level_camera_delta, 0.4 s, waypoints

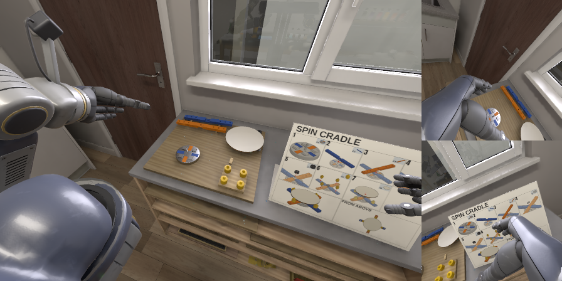R 377 306 174, -57 60 56, 77 14 63, 96, tips 15 -12 123, 21 106 124, 4 106 125, -13 107 122, -28 104 102. L -197 214 371, 61 52 60, 77 -21 -61, 96, tips 15 12 123, 21 -106 124, 4 -106 125, -13 -107 122, -28 -104 102. Base. Head 29 43. Camera 644, 0 68 73, 100 0 0

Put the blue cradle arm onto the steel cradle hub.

R499500501 L499501501500500500500 B578570497
